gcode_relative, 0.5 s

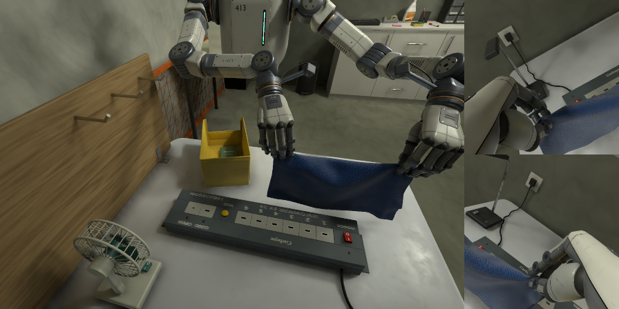R 519 173 925, 24 23 -94, 94 19 28, 0, tips 17 38 125, 26 50 126, 5 52 126, -12 47 122, -28 49 109. L 510 424 920, 14 -25 -96, -99 5 -16, 0, tips 17 -43 121, 22 -59 125, 4 -56 125, -12 -52 121, -27 -54 109. Camera 959 167 1259, -75 -22 -62, -25 97 -3

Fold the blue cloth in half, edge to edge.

T1 G91 G1 X-5.7 Y-1.0 Z-15.0
T2 G91 G1 X-4.2 Y0.1 Z-13.4 A0.0 B0.0 C0.0 S0.3
